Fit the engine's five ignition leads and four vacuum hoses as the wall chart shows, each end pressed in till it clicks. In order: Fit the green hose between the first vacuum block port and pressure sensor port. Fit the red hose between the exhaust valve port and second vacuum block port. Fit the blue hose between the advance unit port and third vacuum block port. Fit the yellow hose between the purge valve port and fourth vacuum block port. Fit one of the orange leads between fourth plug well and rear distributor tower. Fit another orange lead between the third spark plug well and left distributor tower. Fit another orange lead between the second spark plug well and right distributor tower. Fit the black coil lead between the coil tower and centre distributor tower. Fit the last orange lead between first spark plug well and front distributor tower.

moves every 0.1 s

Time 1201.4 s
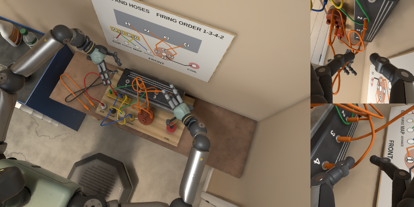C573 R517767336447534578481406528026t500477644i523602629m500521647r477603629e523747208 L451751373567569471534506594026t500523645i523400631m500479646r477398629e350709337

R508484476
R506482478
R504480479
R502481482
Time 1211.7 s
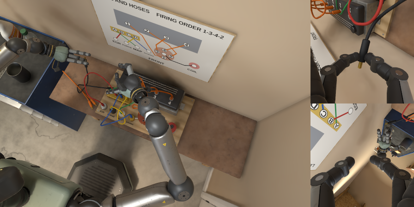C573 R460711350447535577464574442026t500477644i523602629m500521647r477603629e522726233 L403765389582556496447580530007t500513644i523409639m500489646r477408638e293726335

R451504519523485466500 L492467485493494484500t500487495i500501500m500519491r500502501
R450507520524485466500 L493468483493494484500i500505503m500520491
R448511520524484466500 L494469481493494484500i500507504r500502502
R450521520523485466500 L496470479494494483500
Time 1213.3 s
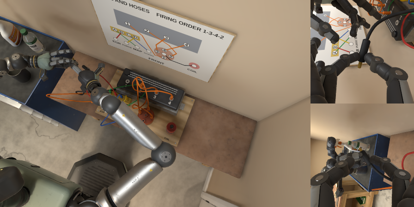C573 R413734367448536577557582500026t500477644i523602629m500521647r477603629e506727264 L399742374598518505482598507006t500513644i523423645m500489646r477422645e269736318

R503499499 L503499499
hold
hold
hold
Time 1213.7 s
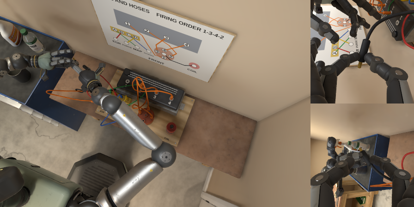C573 R414734367448536577557582500026t500477644i523602629m500521647r477603629e507727264 L399742374598518505482598507006t500513644i523423645m500489646r477422645e270736319

hold
hold
hold
hold
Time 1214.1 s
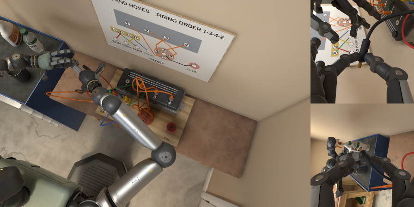C573 R414734367448536577557582500026t500477644i523602629m500521647r477603629e507727264 L399742374598518505482598507006t500513644i523423645m500489646r477422645e270736319

hold
hold
hold
hold
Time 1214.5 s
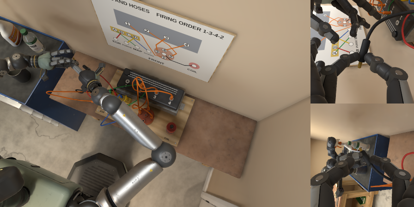C573 R414734367448536577557582500026t500477644i523602629m500521647r477603629e507727264 L399742374598518505482598507006t500513644i523423645m500489646r477422645e270736319

hold
hold
hold
hold
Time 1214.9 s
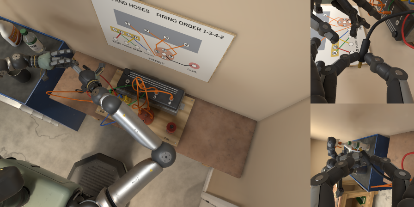C573 R414734367448536577557582500026t500477644i523602629m500521647r477603629e507727264 L399742374598518505482598507006t500513644i523423645m500489646r477422645e270736319

hold
R500500499502498499500
R496505504507488493500
R491512509512477486500
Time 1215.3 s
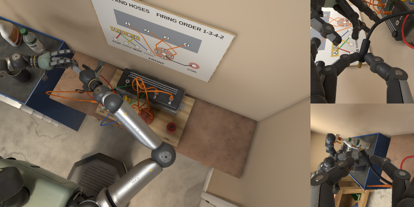C573 R412736369441535573562577513026t500477644i523602629m500521647r477603629e506728264 L399742374598518505482598508006t500513644i523423645m500489646r477422645e270736319

R488515509516472484500
R488515507516474487500
R489514502511484492500
R490511498
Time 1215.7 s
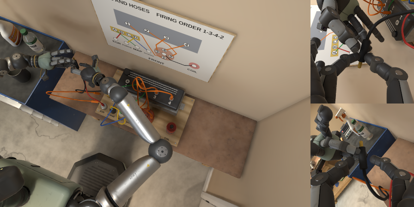C573 R407743372427534559565561546026t500477644i523602629m500521647r477603629e503730268 L399742375598518505482598507006t500513644i523423645m500489646r477422645e270736319

R494506496501499500500
hold
hold
hold
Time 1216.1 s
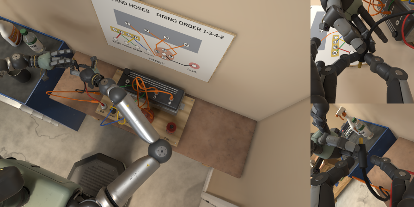C573 R406744371426534559564561546026t500477644i523602629m500521647r477603629e503731268 L399742374598518505482598508006t500513644i523423645m500489646r477422645e270736319

R502498499501499500500t500501500m500498500
R504497498502498500500t500504500m500495500
hold
Rt500504500m500495500
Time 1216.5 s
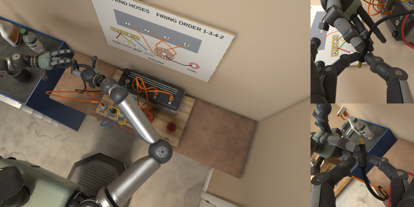C573 R407743371425533558564560548020t500480644i523602629m500517647r477603629e503731267 L399742374598518505482598507006t500513644i523423645m500489646r477422645e270736319

Rt500504500m500495500
Rt500504500m500495500
Rt500504500m500495500
Rt500504501m500499500
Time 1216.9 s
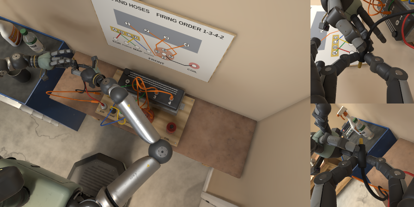C573 R407743371425533558564560548013t500484645i523602629m500514647r477603629e503731267 L399742374598518505482598507006t500513644i523423645m500489646r477422645e270736319

Rt500499500m500498499
Rt500515493i500497502m500474486r500497503 Lt500488495m500521489
Rt500530482i500494505m500454466r500494505
Rt500539471i500494505m500447449
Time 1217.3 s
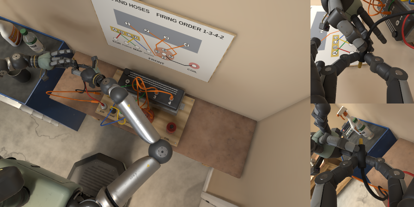C573 R407744371425533558564560548008t500486644i523599632m500511646r477599632e503731267 L399742374598517504482598508006t500513644i523423645m500489646r477422645e270736319

Rt500538473i500494505m500448451r500494505 Lt500491496m500516492
Ri500494505r500494505 Lt500497499m500506498
Ri500493505m500447451r500494505 Lt500501500m500499500
Rt500536475i500493504r500493505
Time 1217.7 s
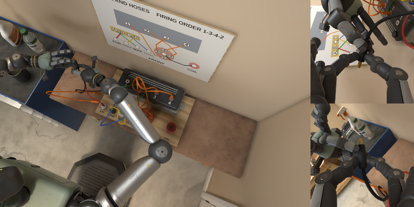C573 R407744371425533558564560548007t500487643i523592638m500512646r477593637e503731268 L400742374598517504482598507009t500513645i523423645m500486647r477422645e270736319

Ri500493504 Lt500501500
Ri500493504m500447450 Lt500501500m500500499
Ri500493504r500497502 Lt500503500m500498499
Ri500493504r500497502 Lt500507500i500492496m500494499r500492496
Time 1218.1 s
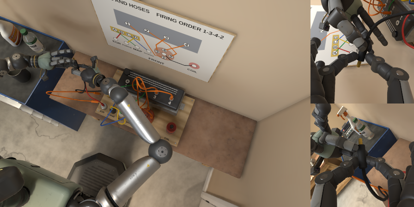C573 R407743371425533558564560548007t500487643i523583643m500512646r477588640e503731268 L399742374598517505482598507013t500515645i523422645m500484646r477422645e270736319

Lt500508500i500486492m500492499r500486493
Ri500496502r500499500 Li500486492m500494500r500486492
Li500487492m500497500r500487491
Ri500498501r500499500 Li500490493m500500501r500489492
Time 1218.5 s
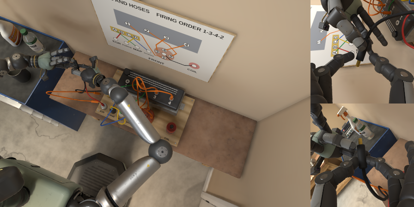C573 R407743371425533558563560548007t500487643i523579645m500512646r477586641e503731267 L399742374598517505482598507026t500522645i523407636m500478646r477406636e270736319

Rr500496502 L500498498i500492494r500490493
L494497498500501501500i500493495
Rr500495502 L486496497500502503500r500498498
L477494497501503504500i500497497r500498498
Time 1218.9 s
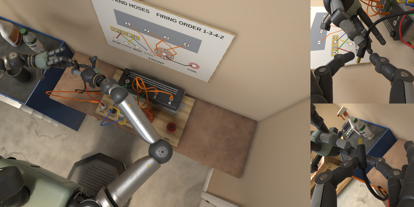C573 R407743371425533558563560548007t500487643i523578645m500512646r477581644e503731267 L395741374598520503480598508026t500522645i523398630m500479647r477400631e268735317

Rr500497501 L472493497501503505500
Rr500497501 L469492497500504505500
L467492497500504506500i500496496
R499500500500503500500 L466493498500504506500i500496496r500497497
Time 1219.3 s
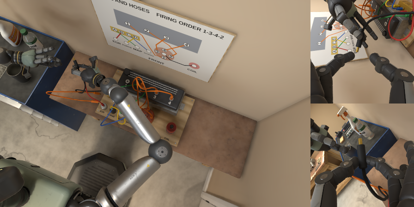C573 R407743371425533558564560548007t500487643i523578645m500512646r477578645e503731267 L381738373596528498473596510026t500522645i523401632m500479647r477399631e264732313

R497500502500506501500 L467495499500504506500i500496496
R494501504499510502500 L467497501500504506500i500496496
R492502507499513502500 L467499503500504506500i500496496
R490503508499515501500 L467502505500504507500i500496496
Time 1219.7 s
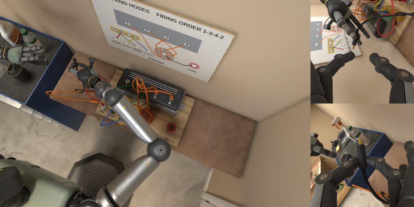C573 R404745374435532569569562536007t500487643i523578645m500512646r477578645e502733269 L366738375593536493465593511026t500522645i523401633m500479647r477399631e262729310

R490503508499516502500 L468503507501504507500
R488503507499517502500 L473503507501504505500
R488503507499517502500 L480502505500503504500
R487503508499517502500 L490501502i500496496
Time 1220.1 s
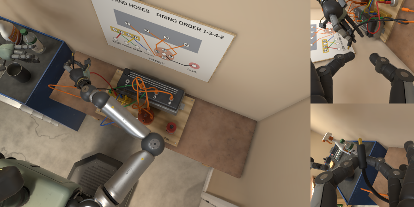C573 R399746379453531583574565517007t500487643i523578645m500512646r477578645e496734275 L355739378590542489460591513026t500522645i523402633m500479647r477400631e264726313

R486503509499518502500 L498500499
R486503508499518502500
R485502506499517502500
R485502502499517502500 Li500496496
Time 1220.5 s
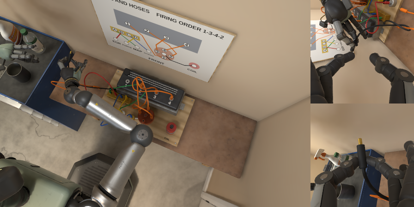C573 R393748383475532591574567497007t500487643i523578645m500512646r477578645e484734284 L355740378590542488460590514026t500522645i523402633m500479647r477400631e265725314

R486501499499518502500
R486499495499518502500
R486498492499517502500
R488497491500514502500 Li500496496
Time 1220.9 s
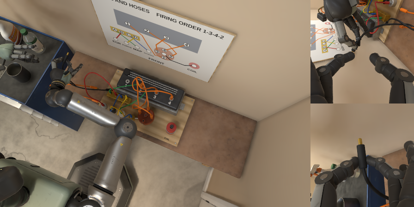C573 R387749381497532595569569479007t500487643i523578645m500512646r477578645e467739292 L355740378590542488459590514026t500522645i523402633m500479647r477400631e265725314

R491498492500511501500 Li500494494
R496499494500507501500
L501499498
Li500496496
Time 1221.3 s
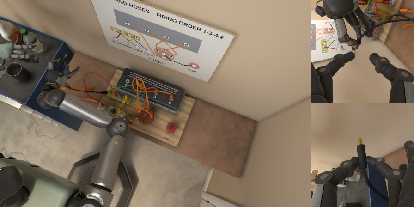C573 R385749380504532595566570473007t500487643i523578645m500512646r477578645e457745294 L355740378590542488459590514026t500522645i523401632m500479647r477399631e265725314

hold
hold
hold
L500499498
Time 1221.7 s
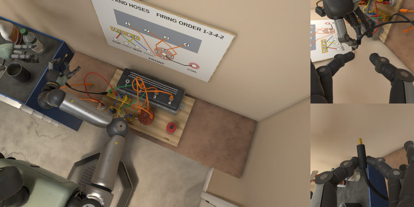C573 R385749380504532595566570473007t500487643i523578645m500512646r477578645e457745294 L355740378590542488460590514026t500522645i523402633m500479647r477399631e265725314

L500499497i500496496
hold
hold
hold
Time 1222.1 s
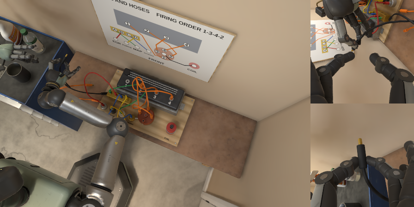C573 R385749380504532595566570473007t500487643i523578645m500512646r477578645e457745294 L355740378590542489459590514026t500522645i523402633m500479647r477399631e264725313

Li500496496
hold
hold
hold
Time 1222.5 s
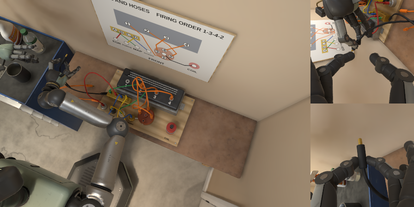C573 R385749380504532595566570473007t500487643i523578645m500512646r477578645e457745294 L355740378590542489459590514026t500522645i523402633m500479647r477399631e264725313

Li500496496
hold
hold
hold
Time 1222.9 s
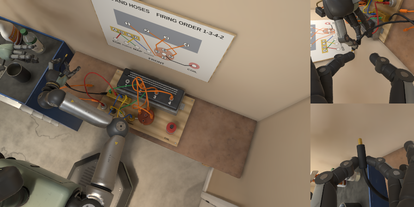C573 R385749380504532595566570473007t500487643i523578645m500512646r477578645e457745294 L355740378590542488459590514026t500522645i523402633m500479647r477399631e264725313

Li500496496
hold
hold
L500513496506505505500
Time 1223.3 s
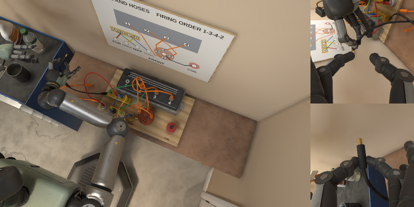C573 R385749380504532595566570473007t500487643i523578645m500512646r477578645e457745294 L354740378590543488459590515026t500522645i523403634m500479647r477399631e264725313

L499528494513510510500e508493509
L499538493519516514500i500496496e512486511
L499541492523521518500e516478513
L499541492524525519500e518472513
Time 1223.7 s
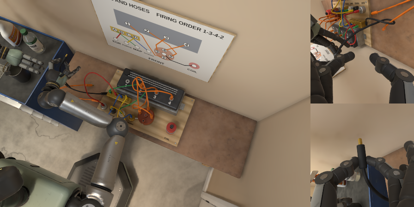C573 R385749380504532595566570473007t500487643i523578645m500512646r477578645e457745293 L354758375574565483450570551026t500522645i523403634m500479647r477399631e269720317

L499541492523528519500e521470513
L498541492520529519500i500496497e527469515
L499543492518530519500e529472515
L500545492515529517500
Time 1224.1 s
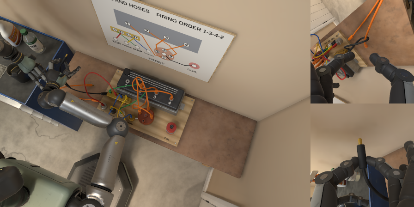C573 R385749380504532595566570473007t500487643i523578645m500512646r477578645e457745294 L352777373544587479467537587026t500522645i523401633m500479647r477400631e278707323

L502546491511525514500i500496496
L505541490506516508500
L508533491502506503500i500496497
L505517494
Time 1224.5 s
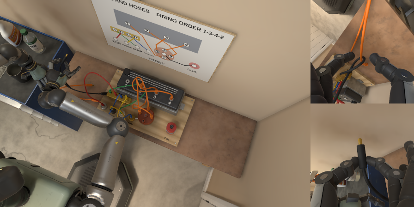C573 R385749380504532595566570473007t500487643i523578645m500512646r477578645e457745294 L354794370531593478481528594026t500522645i523400631m500479647r477400631e285708327

hold
hold
hold
L501499499
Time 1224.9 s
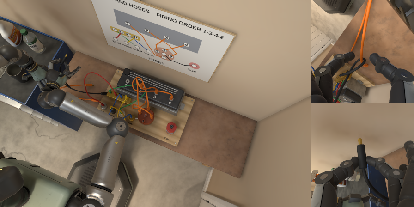C573 R385749380504532595566570473007t500487643i523578645m500512646r477578645e457745294 L354794369531593479481528594026t500522645i523397629m500479647r477399631e285709327

Rt500535476m500447449
L501499499
L501499499
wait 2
L503507495
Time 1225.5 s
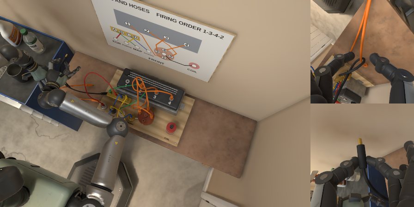C573 R385749380504532595566570473007t500487643i523578645m500512645r477578645e457745294 L354794369531593479481528594026t500522645i523397629m500479647r477399631e285709328

L505515492
L505517492
L503514495
L502508496
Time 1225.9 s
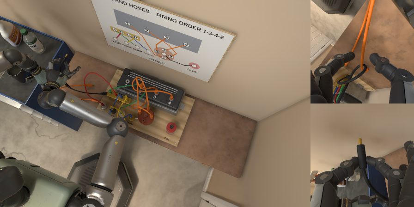C573 R385749380504532595566570473007t500487643i523578645m500512645r477578645e457745294 L356801367531593478481528594026t500522645i523397629m500479647r477399631e285712328

hold
hold
hold
hold
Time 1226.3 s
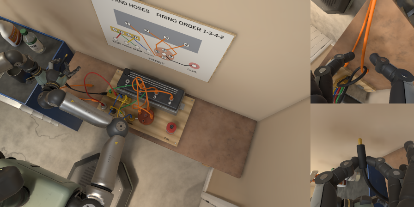C573 R385749380504532595566570473007t500487643i523578645m500512645r477578645e457745294 L356802367531593479481528594026t500522645i523397629m500479647r477399631e285713328

hold
hold
hold
L501504498
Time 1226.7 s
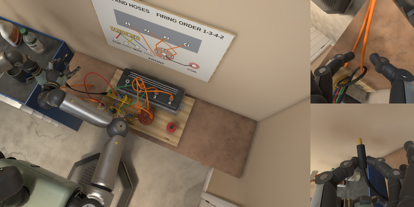C573 R385749380504532595566570473007t500487643i523578645m500512645r477578645e457745294 L356802367531593479481528594026t500522645i523397629m500479647r477399631e285713328

L502509497
L502510496
L503508496
L502504497
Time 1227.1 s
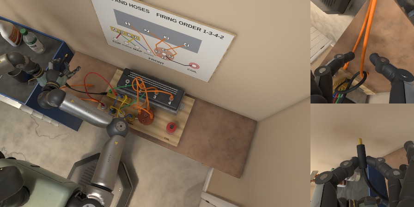C573 R385749380504532595566570473007t500487643i523578645m500512645r477578645e457745294 L357806366531593478481528594026t500522645i523397629m500479647r477399631e285715329

L501501498
hold
hold
Lt500499500m500502500r500498498
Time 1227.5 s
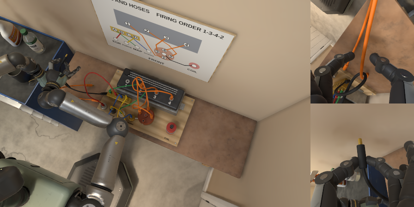C573 R385749380504532595566570473007t500487643i523578645m500512645r477578645e457745294 L357806366531593479481528594026t500522645i523397629m500479647r477400631e285715329

Lt500496500m500506500
hold
Lt500496500m500506500
Lt500496500m500506500
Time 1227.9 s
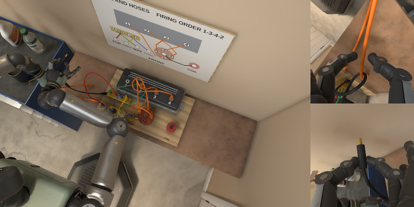C573 R385749380504532595566570473007t500487643i523578645m500512645r477578645e457745294 L357806366531593479481528594016t500519645i523397629m500485647r477400632e285715329

Lt500496500m500506500
Lt500496500m500506499
Lt500496500m500506499
Lt500496500m500505500
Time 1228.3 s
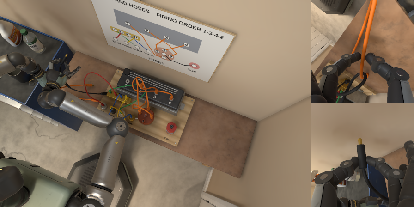C573 R385749380504532595566570473007t500487643i523578645m500512645r477578645e457745294 L357806366531593479481528594005t500514645i523397629m500492646r477400632e285715329

Lt500496500m500505500
Lt500496500m500505500
Lt500495500m500506500
Lt500494499m500507499
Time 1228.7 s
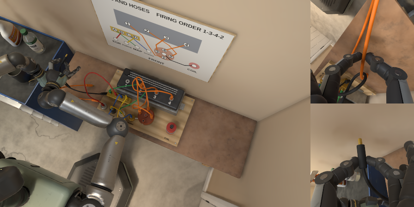C573 R385749380504532595566570473007t500487643i523578645m500512645r477578645e457745294 L357806366531593479481528594003t500514646i523397629m500493648r477400632e285715329

Lt500497499m500503499
Lt500480490i500503503m500528483r500499499
Lt500466478i500506505m500546461r500502501
Lt500457467i500506505m500554441r500505504
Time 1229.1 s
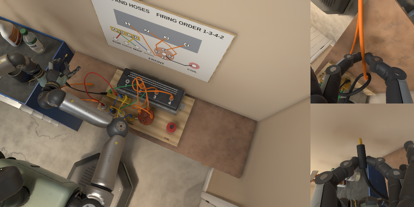C573 R385749380504532595566570473007t500487643i523578645m500512645r477578645e457745294 L357806366531593479481528594000t500511645i523400632m500495647r477403634e285715329

Li500506505r500506504
Lt500461470i500506505m500551445r500504503
Lt500465472i500506505r500503502
Li500507505
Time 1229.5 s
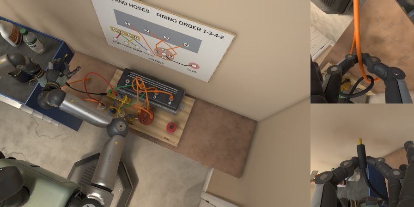C573 R385749380504532595566570473007t500487643i523578645m500512645r477578645e457745294 L357806366531593479481528594000t500506642i523407637m500497646r477412640e285715329

hold
Lt500465473r500499499
Lt500466474i500501501m500550446r500497498
Lt500476484i500497498m500540466r500496497
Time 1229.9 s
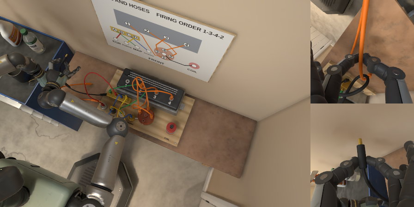C573 R385749380504532595566570473007t500487643i523578645m500512645r477578645e457745294 L357806366531593479481528594000t500506642i523410640m500497646r477414642e285715329

Lt500496497i500491493m500511491r500489492
Lt500510502i500493495m500489500r500483487
Lt500511503i500493495m500487501
Lt500509502
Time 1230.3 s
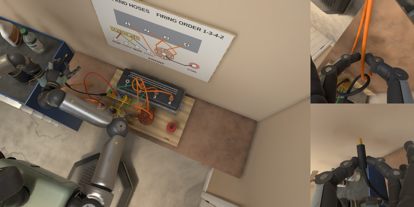C573 R385749380504532595566570473007t500487643i523578645m500512645r477578645e457745294 L357806366531593479481528594008t500514644i523404635m500488646r477400632e285715329

Rt500535477m500447448 Li500496496r500496496
Li500496497r500499499
Lm500499500
L500497499i500497497
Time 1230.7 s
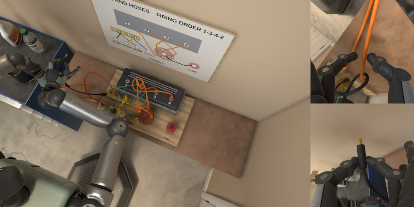C573 R385749380504532595566570473007t500487643i523578645m500512645r477578645e457745294 L357806366531593478481528594016t500517645i523402634m500484647r477398629e285715329

L499496500i500496497
L499496499i500496496
Li500497498
Li500496496
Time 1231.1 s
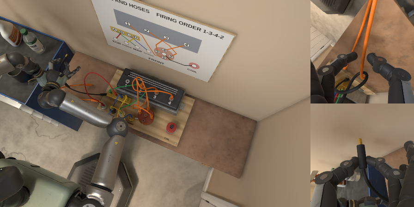C573 R385749380504532595566570473007t500487643i523578645m500512645r477578645e457745294 L357805366531593479481528594016t500517645i523402633m500484647r477398629e285714329

L501499499
Li500496497
hold
hold
